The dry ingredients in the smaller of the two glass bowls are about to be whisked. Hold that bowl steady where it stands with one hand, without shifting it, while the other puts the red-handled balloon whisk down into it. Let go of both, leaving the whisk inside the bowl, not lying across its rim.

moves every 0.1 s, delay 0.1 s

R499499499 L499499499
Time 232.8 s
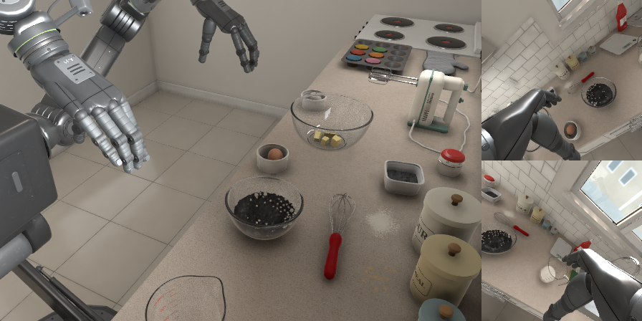C535 R450577368500600500590500456096t515488623i521606624m504606625r487607622l472604602e377556324 L488580459500600500410500544096t515512623i521394624m504394625r487393622l472396602e417571515

L500500498
L503504496498501499500
L508511492496503497500e502507505
L514520487493505495500e502511507
L517526482491506494500e504515508
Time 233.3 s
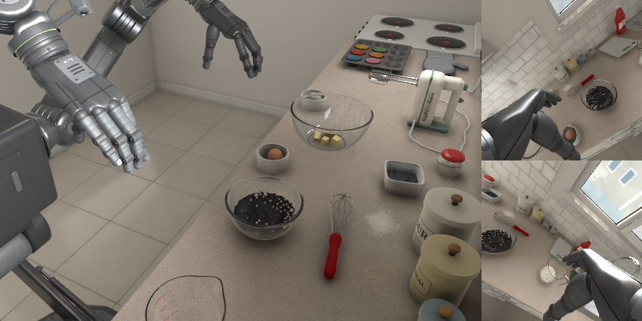C535 R450577368500600500590500456096t515488623i521606624m504606625r487607622l472604602e377556324 L491584457502600496411504546096t515512623i521394624m504394625r487393622l472396602e418573516

L518531478488506494500e506519510
L516533475486507494500e505520511
L512533473485507493500e505521510
L507531473485506494500e504522510
R498499499 L503526476486506495500e504521509
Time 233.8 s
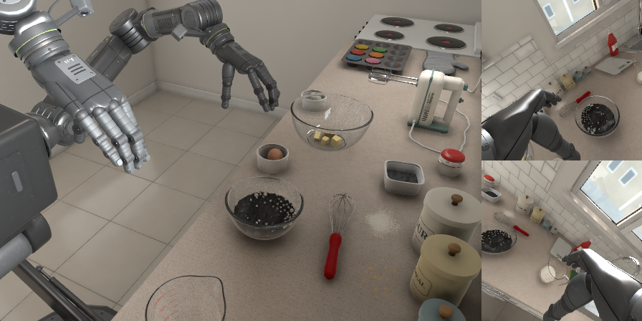C535 R450578368500600500590500456096t515488623i521606624m504606625r487607622l472604602e377556324 L500601443512595472419526553096t515512623i521394624m504394625r487393622l472396602e420582520

L500519481488505496500e503517507
L498513486491503497500e502513505
L498507491495501498500
hold
L499499499499500500500
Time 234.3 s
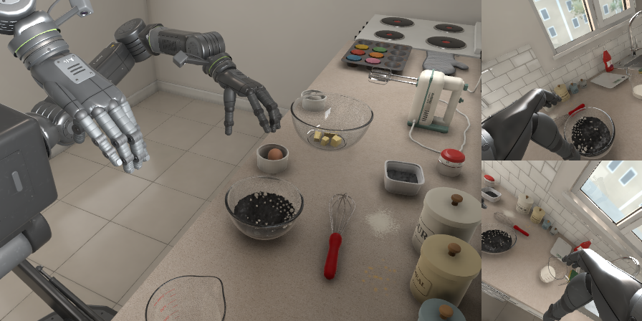C535 R450577369500600500590500456096t515488623i521606624m504606625r487607622l472604602e377556324 L501610435515589456425539553096t515512623i521394624m504394625r487393622l472396602e421589523

hold
hold
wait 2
L498498499
L497498498
hold
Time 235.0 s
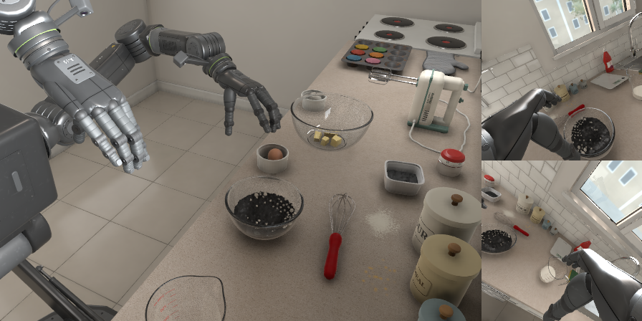C535 R450577368500600500590500456096t515488623i521606624m504606625r487607622l472604602e377556324 L501609435515588456425539552096t515512623i521394624m504394625r487393622l472396602e421590524

hold
hold
L499498500
L500498502
L501498505500499500500
L502499509499497500500
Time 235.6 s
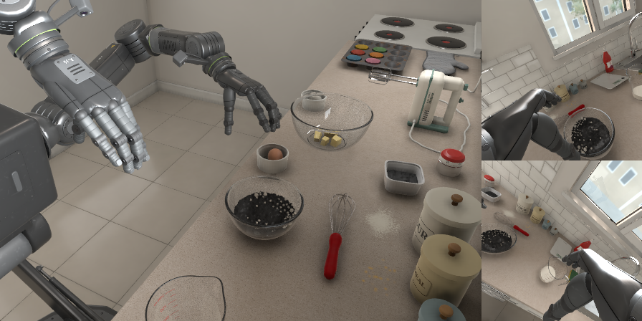C535 R450577368500600500590500456096t515488623i521606624m504606625r487607622l472604602e377556324 L501609436515588456424539552096t515512623i521394624m504394625r487393622l472396602e421590524

L504499513498496500500e494507506
L505500516498496500500e495509506
L505501518498496500500e495512507
L506502519497496501500
L507503519497495501500
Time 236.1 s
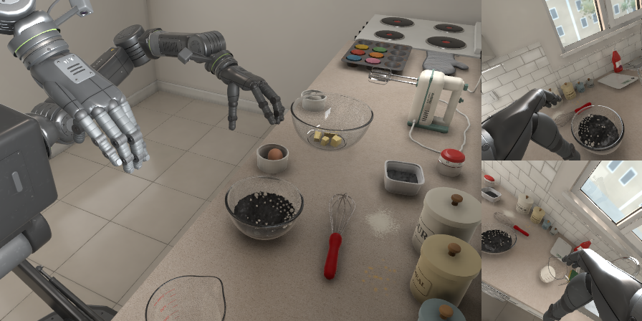C535 R450577368500600500590500456096t515488623i521606624m504606625r487607622l472604602e377556324 L504610445518586453420541544096t515512623i521394624m504394625r487393622l472396602e419596528

L507505518496495501500
L507507516496496502500
L507509513496497502500e501522504
L507510509497497502500e504523502
L507510504497498502500e507524500
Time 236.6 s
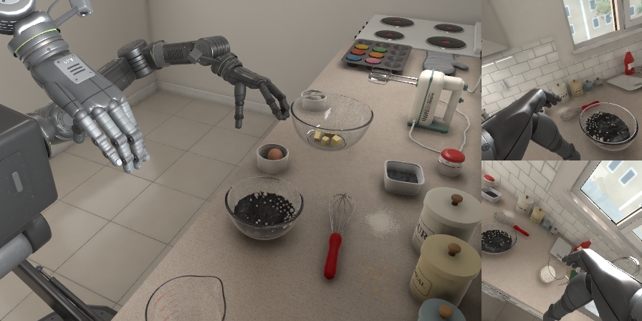C535 R450578369500600500590500456096t515488623i521606624m504606625r487607622l472604602e377556324 L508614453519583448417542536096t515512623i521394624m504394625r487393622l472396602e418605530

L508510498497499502500e511523497
L508511493497500502500e513521496
L507509488498502502500e515521493
Re500498501 L506506483499503501500e517517490
L506505479500503501500e518513489
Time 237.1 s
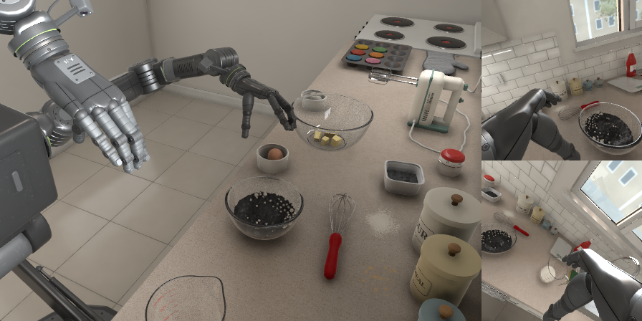C535 R450577369500600500590500456096t515488623i521606624m504606625r487607622l472604602e376555324 L513620449515581444415540535096t515512623i521394624m504394625r487393622l472396602e426619527

L505503476501503500500e518508488
L505499474502504500500e519504486
L504496473502504499500e519501485
L502495473503504498500e518499485
L501493474504503498500e516496486
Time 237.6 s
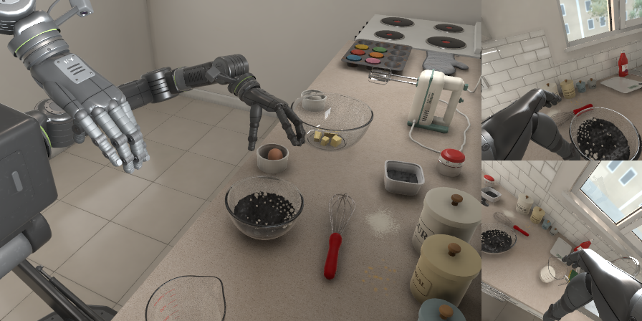C535 R450577368500600500590500456096t515488623i521606624m504606625r487607622l472604602e377556324 L516620435512583445418539542096t515512623i521394624m504394625r487393622l472396602e437622519

L500491476504503497500e515493486
L499491478504503497500e513492487
L499491480505503497500e511491489
L499491483504502497500e510491489
L499491486504501497500e507492492
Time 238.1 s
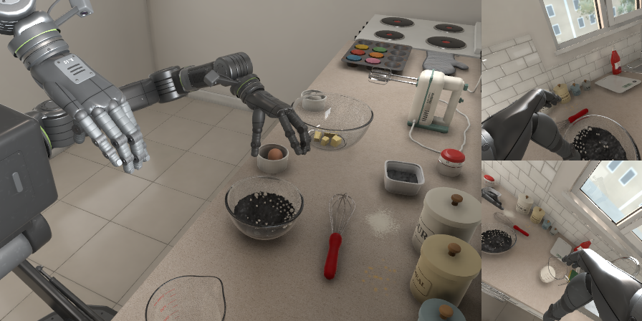C535 R450578368499600500590500456096t515488623i521606624m504606625r487607622l472604602e377556324 L517617424513587452423539550096t515512623i521394624m504394625r487393622l472396602e444617512

L498491489503501497500e506492492
L498494492503501498500e504495495
L499495494e503495496
L499498497
hold
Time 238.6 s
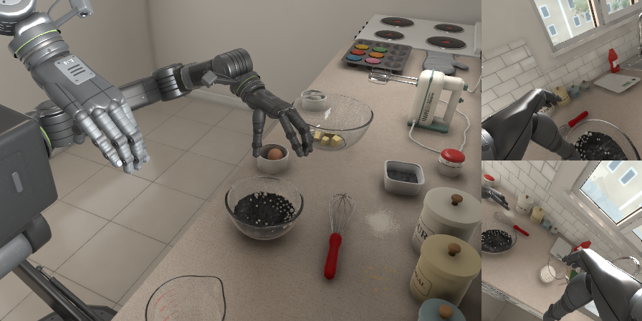C535 R450577368500600500590500456096t515488623i521606624m504606625r487607622l472604602e377556324 L517614420515588455424539552096t515512623i521394624m504394625r487393622l472396602e446614509

hold
R504508505500498499500t500501500i500499500m500499500r500499500l500499500 L504500493501499500500t500499500i500501500m500501500r500501500l500501500
R510518511500495498500t500506501i500494501m500493500r500493500l500495503 L512501485503498500500t500494501i500506501m500507500r500507500l500505503
R514525514500491497500t500512501i500489501m500488500r500488500l500492504 L518502479506497502500t500488501i500511501m500512500r500512500l500508504
R516527516500487495500t500515501i500486501m500488500r500488500 L520501476508495503500t500485501i500514501m500512500r500512500
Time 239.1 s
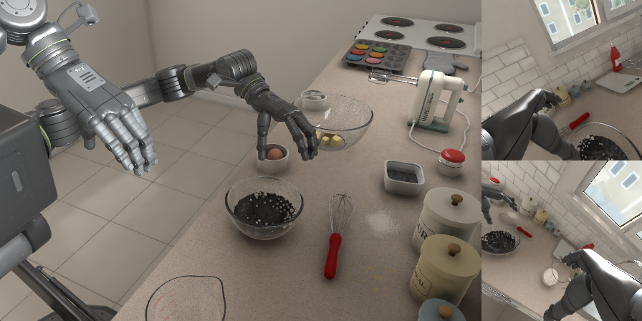C535 R454584373502600500593498463090t515494624i521599625m504599625r488599622l472600605e380558323 L522615416514590460422536552090t515506624i521401625m504401625r488400622l472400605e451613503

R516528518500485494500t500513500i500488500m500488500r500488500l501493503 L522502474509493503500t500487500i500512500m500512500r500512500l501507503
R515528518500485494500t500512500i500489500m500488500r500488500l501493503 L522504474510493503500t500488500i500511500m500512500r500512500l501507503
R515528519500485494500t500513500i500489500m500488500r500488500l500489503 L522507473510493503500t500489500i500511500m500512500r500512500l500511503
R516528518500485494500t500513500i500488500m500488500r500488500l500486502 L523509474510492502500t500494500i500505500m500505500r500505500e513486456
R516529518500485494500t500511500i500488500m500488500r500488500l500488500 L522514475510492502500t500496500i500505500m500505500r500505500l500505500
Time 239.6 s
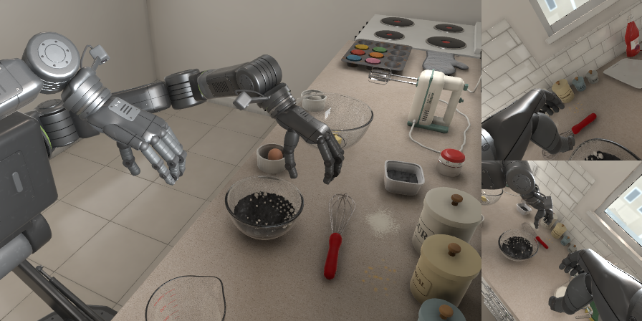C535 R464600383512599501599488490049t515515624i521579626m504580625r488580622l472584610e387567320 L535619403512597478414521546053t515487624i521419626m504418625r488418622l472415610e461607480

R516530518500485494500t500503500i500498500m500499500r500494500l500493499 L521517477510493503500t500499500i500502500m500501500l500504499
R516529517500485494500t501515497i500492498m500496499r500496500l500494500 L518522480510493503500t501487498i500508499m500504499
R515530516500485494500t500501500i500498500m500497500r500498500l500498500 L515525483510493503500t499500500i500501500m500501500
R515531515500485494500t500506498i500494499m500496499l500498500 L511527488510493503500t500490499i500505500m500505500l500501500
R514532515500485494500t501517496i500489498m500493499l500499500e514524497 L508527491509493502500t499505500i500497500m500500501
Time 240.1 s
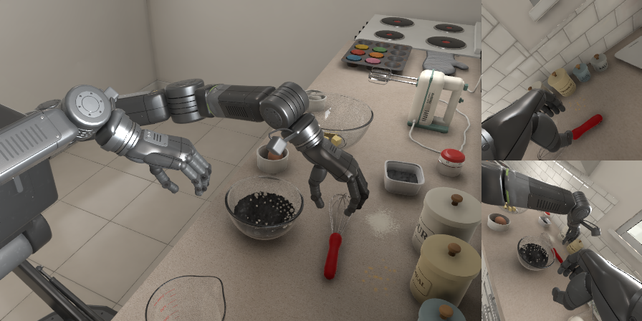C535 R473615392521598505596479516031t515526624i521571625m504573625r488572622l473575609e394576319 L545630394507600496408508538044t515481624i521424625m504421625r488421622l472419609e464605461

R512530513500486494500t500497501i500501500m500499500e511521497 L505526495508494502500t500504500
R510528509500488495500i500505501 L503523497507496502500
R508524506501492497500 L501519500505497501500
R506520503501495498500 L499516500
R503511502 L499509500
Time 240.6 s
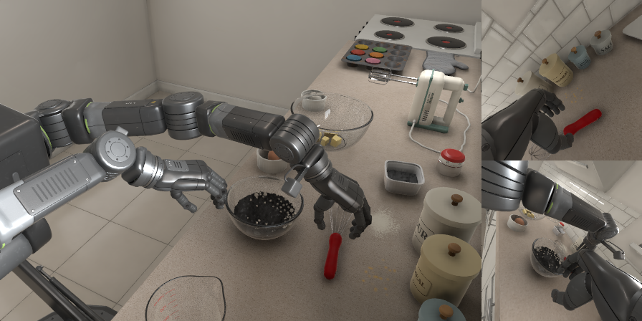C535 R480632398527596511589471536033t515523624i521571625m504571625r488572622l472574609e401589317 L547644393503600508405500531048t515485624i521422625m504421626r488421622l472419609e465609449

hold
hold
hold
hold
hold
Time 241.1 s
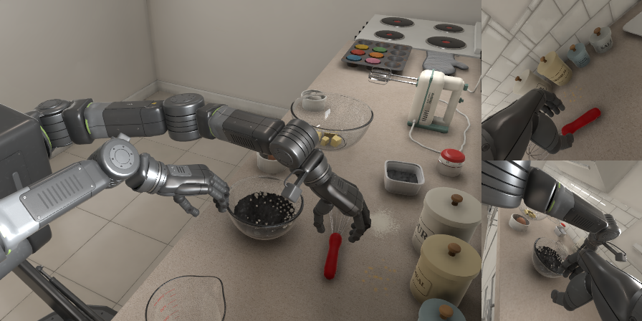C535 R480633398527596511588471536034t515523624i521571625m504571625r488572622l472574609e401590318 L547645393503600508405500531048t515485624i521422625m504421626r488421622l472419609e465609449

R498498499
hold
R498498499
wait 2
L498509501t500498500i500502500m500502499r500502500l500502500
L499520502500499500500t500495500
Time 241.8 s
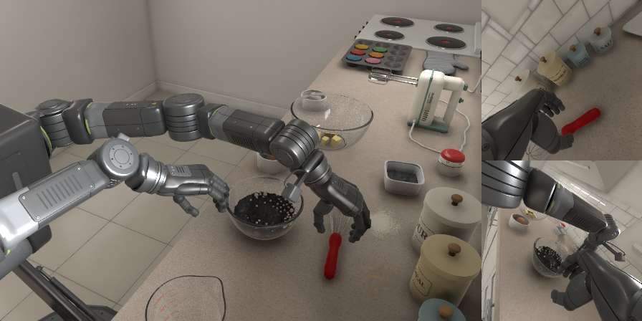C535 R480632398527596511588471536034t515523624i521571625m504571625r488572622l472574609e401589317 L547647393503600508405500531048t515484624i521422625m504422626r488421622l472420609e465610449

L499525503t500498500r500502500
L499522503t500495500i500503500m500502500
L499517502t500501500i500501500m500501500
L499512501e500503500
R498498499 L498505500i500499500m500499500
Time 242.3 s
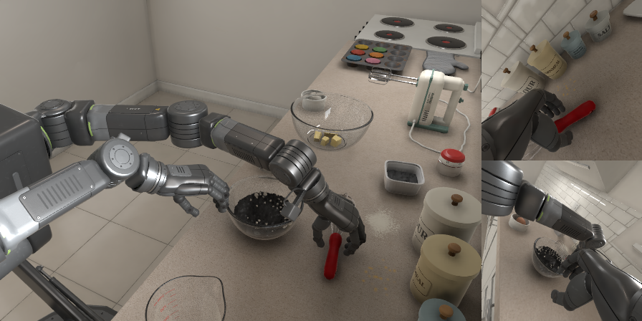C535 R480633398527596511589471536034t515523624i521571625m504571625r488572622l472574609e401589317 L548659394503600508405500530042t515481624i521425625m504424625r488423622l472421609e465615452

hold
hold
L499499500t500498500i500502500m500502500r500503500l500504500
Lt500495500i500505500m500504500r500505500l500506500
Lm500504500r500505500l500506500
Lt500496500i500504500m500504500r500505500l500506500
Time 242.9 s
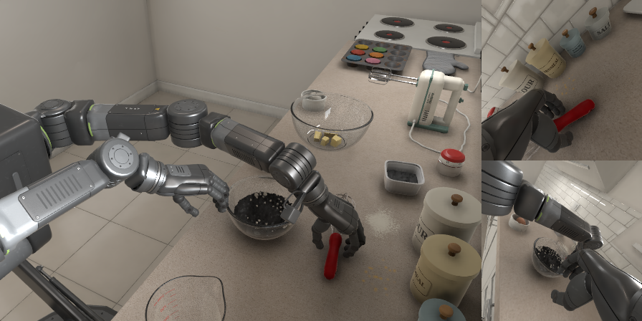C535 R480632398527596511589471536034t515523624i521571625m504571625r488572622l472574609e401589317 L548659394503600508405500530040t515481624i521426625m504425625r488426622l472425609e465615452

Lt500497500i500504500m500504500r500505500l500506500
Lt500497500i500504500m500504500r500505500l500505500
Lt500497500i500504500m500504500r500505500l500505500
Lt500497500i500504500m500504500r500505500l500505500
Lt500496500i500504500m500504500r500505500l500505500
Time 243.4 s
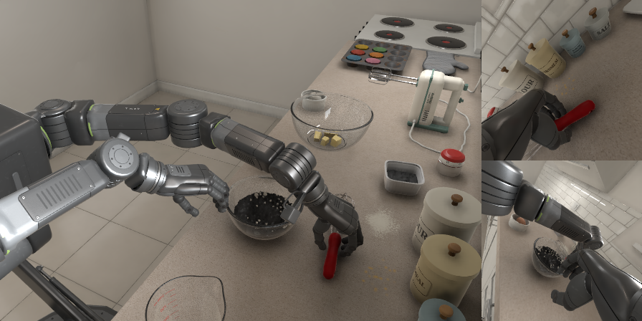C535 R480632398527596511589471536034t515523624i521571625m504571625r488572622l472574609e401589317 L548659394503600508405500530027t515475624i521433625m504432625r488434622l472434609e465615452

Lt500496500i500504500m500504500r500505500l500505500
Lt500501500i500504500m500504500r500500499l500505500
Li500504500m500504500r500500499l500505500
Li500505500m500504500l500505500
Li500505500m500504500l501505500
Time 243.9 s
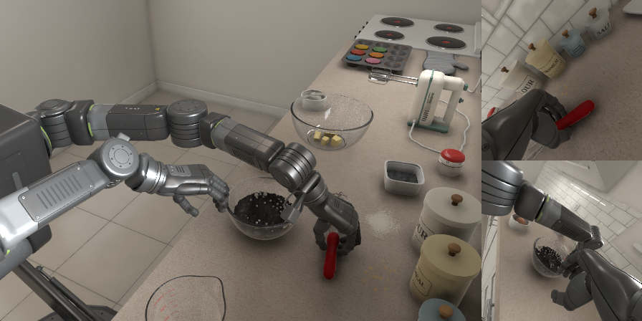C535 R480632398527596511588471536034t515523624i521571625m504571625r488572622l472574609e401589317 L548659394503600508405500530021t515475624i521439625m504438625r487437621l472441609e465615452

Li500499500m500505500l501504500
Li500499500m500505500
Lt501483496i500508497m500502498r500501500l500499500
Lt503468489i499517494m500506496r500503499
Lt505459482i499522491m500510494r500504499
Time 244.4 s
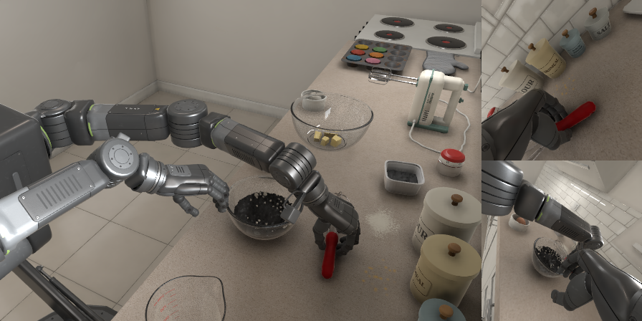C535 R480632398527596511588471536034t515523624i521571625m504571625r488572622l472574609e401589317 L548659394503600508405500530018t515474624i521442625m504441625r487437621l473446609e465615452

Lt504462483i498522490r500504499
Lt504462483i501525489m501513494l500501500
Lt503464484i500527488r501503500
Lt502462483i495525489
L498497500
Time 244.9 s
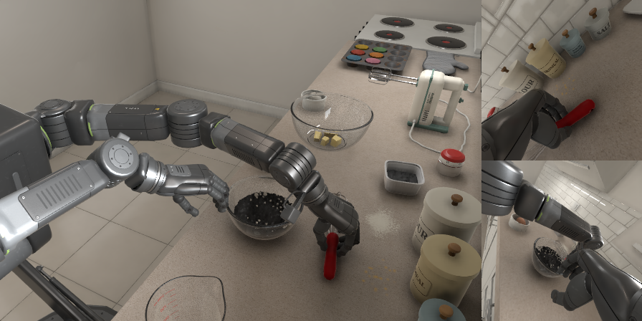C535 R480632398527596511588471536034t515523624i521571625m504571625r488572622l472574609e401589317 L548659394503600508405500530016t517472624i522441626m504441625r487440621l472446609e465615452

L498488499
L498477499r500504499
L497467499497498502500
R498499500t500503500i500498500m500498500r500497500l500498500 L496461499493495503500
R501498505t500505499i500499500m500499500l500497500 L495457498489493504500
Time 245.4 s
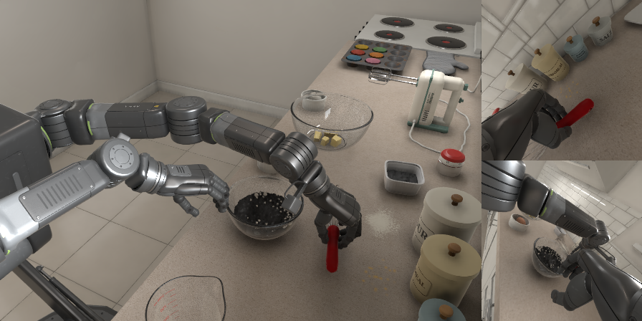C535 R480632398527596511589471536034t515523624i521571625m504571625r488572622l472574609e401589317 L548651394501600506404499529016t517472624i521441626m504441625r488441621l472446609e465611451

R504498511t501513497i500495499m500497499 L495456497487492505500t501462482i499525488r500504499
R507498517t500501500i500499500m500501500 L493457496487491506500
R509499519t500506499i500496500m500498500 L491458494487491506500
R510503519t499494502i500501501m500499501 L489457493486491506500
R510507518 L487459492486491506500t501462483r501505498
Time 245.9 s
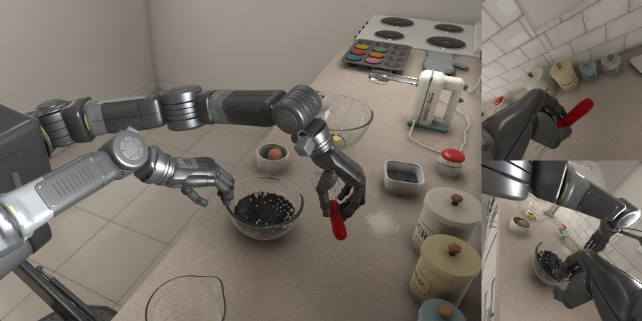C535 R484632405527596511589471536022t515531623i521567625m504569625r488569622l472571609e405590326 L544626391492598480401495513015t516472624i520441626m503441625r487441621l472446609e463601450

R509512515t500495501i500501500e512515516 L484460490487491506500e495484500
R508515511t500498500e512521511 L481461488487492506500e495484502
R506515506e509520507 L477466488487492506500e499490510
R504513503e507520504 L473472489487491506500e499496516
R503511502e506519503 L472487495488492505500e503506528
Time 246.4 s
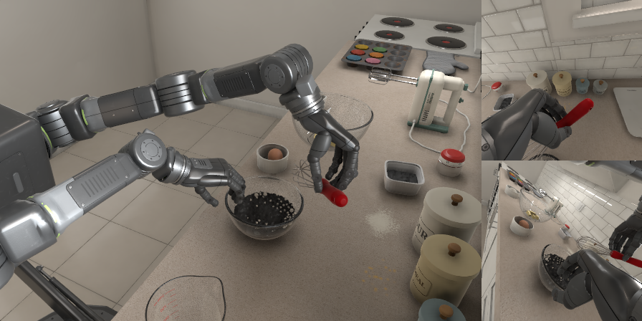C535 R489640412527596511589471536028t515525624i521568625m504568625r488569622l472571609e410599331 L535606384488588454401486499016t516472624i520441626m504442625r488441621l472446609e462595454

R502511502e505517503 L472504502490494504500e505515536
R502509502e504512503 L480516508494496503500t500462483
R501506501e502507502 L488517510
L494511506499500501500
hold
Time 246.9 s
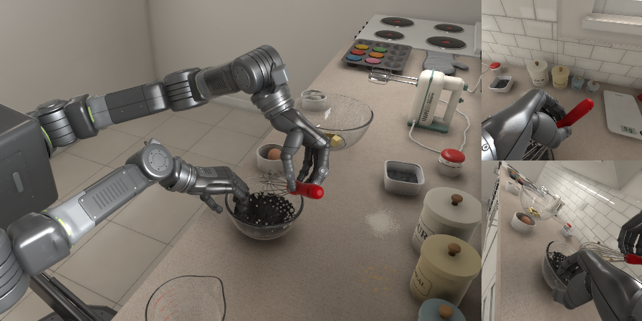C535 R491645413527596511589471536028t515525624i521568625m504568625r488569622l472571609e412604332 L525610386488581442402480493016t516472624i520442626m503442625r488441621l472446609e463602469

L498499499
hold
Rt500503500i500498500m500497500r500497500l500497500
Rt500505500i500496500m500495500r500495500l500495500
Rt500505500i500496500m500495500r500495500l500495500
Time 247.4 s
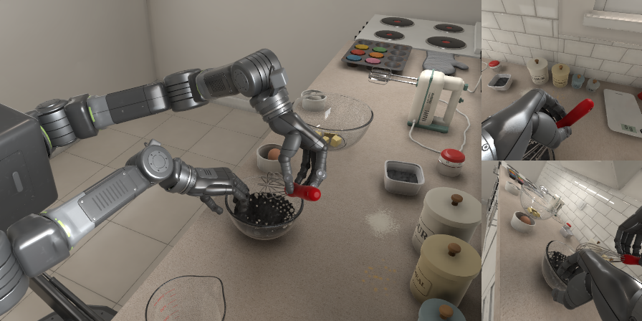C535 R490645413527596511589471536025t515527624i521567625m504567625r488567622l472569609e412604332 L525611386488581442402480493016t516472624i520442626m503442625r488441621l473446609e463602469

Rt500505500i500495500m500495500r500495500l500495500 Lt499462483m501511495
Rt500504500i500495500m500495500r500495500l500494500
Rt500504500i500495500m500495500r500495500l500494500
Rt500505500i500495500m500495500r500495500l500494500
Rt500505500i500495500m500495500r500495500l500494500
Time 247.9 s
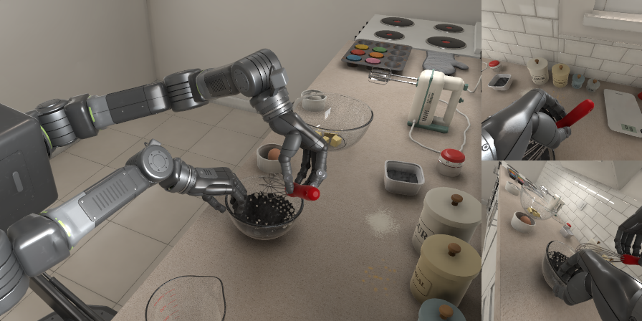C535 R490645413527596511589471536011t515533624i521560625m504559626r488560622l472561609e412604332 L525611386488581442402480493016t515472624i520442626m504441625r488441621l473446609e463602469

Rt500505500i500495500m500494500r500495500l500494500
Rt500500499i500495500m500494500r500494500l501495500
Rt500509497i500495498m500499499r500495500l501498500
Rt502524490i499488494m500497496l501497499
Rt504537482i498482491m501493495l501497499
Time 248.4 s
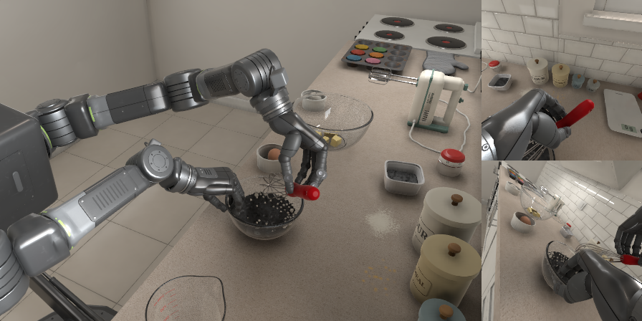C535 R491645413527596511588471536002t515537624i521555626m504552625r488551622l472555610e412604332 L525611386487581442402480493016t515472624i520442626m504441625r488441621l473446609e463602469

Rt505538479i498480490m501492495r501494497
Ri501480490r501493497l501496499 L498500500
Rt504535480i502479490m500491496 L497508498499500500500
Rt502535480l499497499 L496517497498500499500
R499499499500501500500l499497499 L494522500498500499500
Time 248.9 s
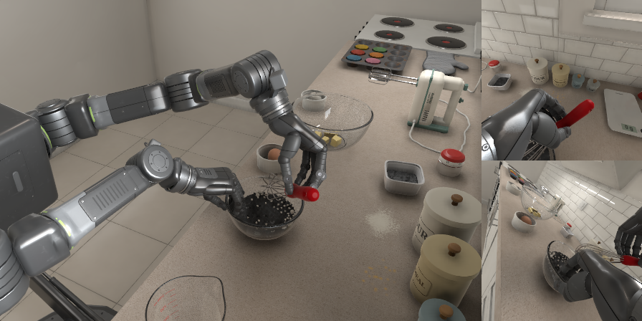C535 R490645413527596511588471537000t518540624i521555625m505551624r487550622l473554610e412604332 L524613385488580441402480493016t515472624i520442626m504441625r488441621l473446609e463604471

L492523503498499500500
L493521504
L495518504501500501500
L496515504
Rt500536480m500493496l499497499 L496513505502500500500
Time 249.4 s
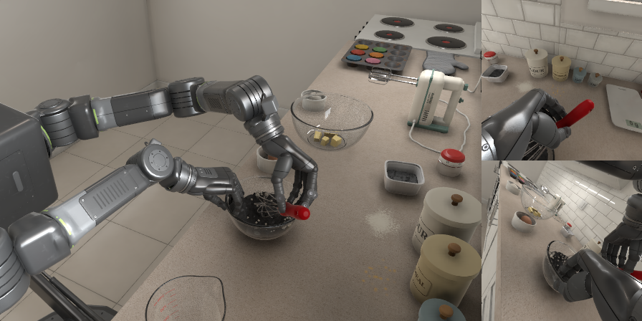C535 R490645413527596511589471537000t518540624i521555625m504551624r487550622l473553609e412604332 L522625387488579440402480493016t515472624i520442626m504441625r488441621l473446609e463611477

L496512506502500500500
L497511506502500501500
L497510506502500501500
L496508505502500500500
L496507505502500500500
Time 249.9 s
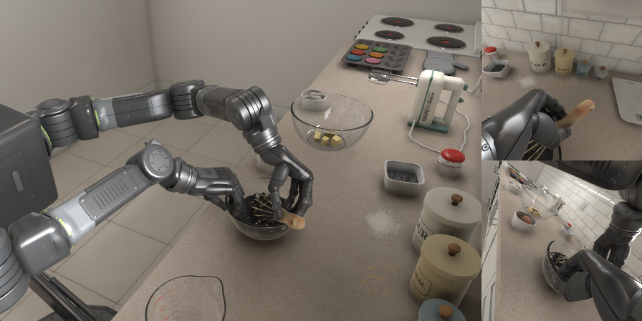C535 R490645413527596511589471537000t518540624i521555625m503551624r487550622l473553609e412604332 L521632390487581442403479492016t515472624i520442626m504441625r488441621l473446609e462613480

L497506505
Rt499535480r501494497 Le499499504
hold
hold
L498499500r500506497
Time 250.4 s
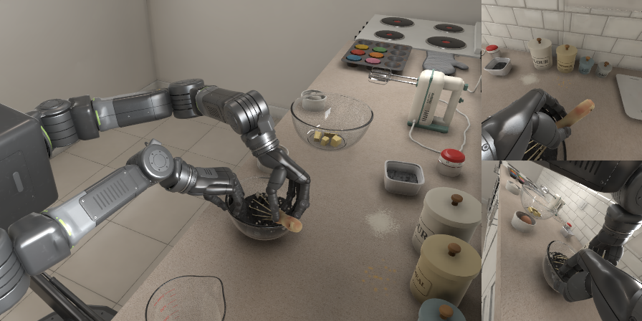C535 R490645413527596511589471537000t518539624i521555625m503551624r487550622l473553609e412604332 L520634392487582444403479492016t515472624i520442626m504441625r488441621l473446609e462613482

hold
hold
Rt498535480
hold
Lt499463483r501505498
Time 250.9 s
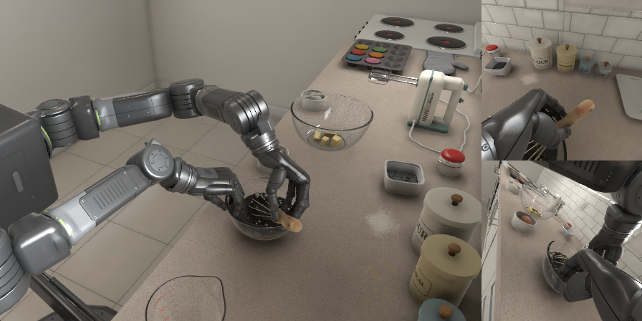C535 R490645413527596511589471537000t518539624i521555625m503551624r487550622l473553609e412604332 L520635392487582444403479492016t515472624i520442626m504441625r487441621l473446609e461613482

hold
hold
hold
Rt497535480
hold
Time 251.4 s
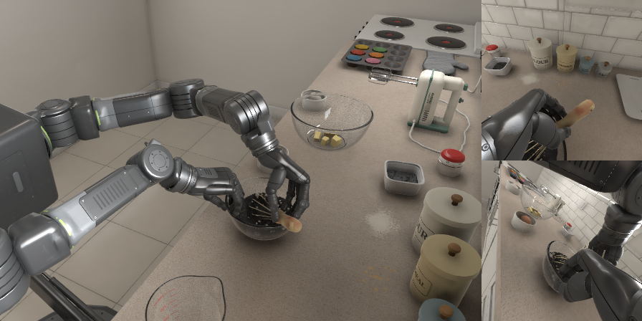C535 R490645413527596511589471537000t517539624i521555625m503551624r487550622l473553609e412604332 L520635392487582444403479492016t515472624i520442626m504441625r487441621l473446609e461613482

hold
hold
hold
hold
Rt496535480
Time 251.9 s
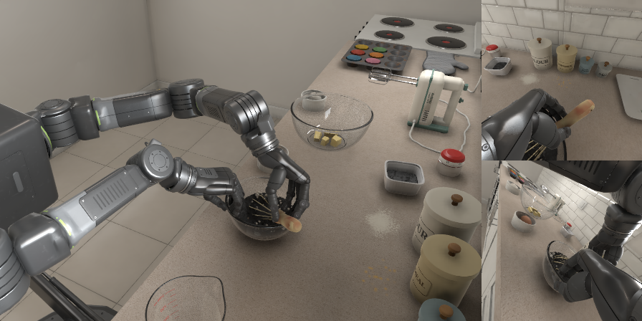C535 R490645413527596511589471536000t517539624i521555625m503551624r487550622l473553609e412604332 L520635392487582444403479492016t515472624i520442626m504441625r487441621l473446609e461613482

hold
hold
hold
hold
hold
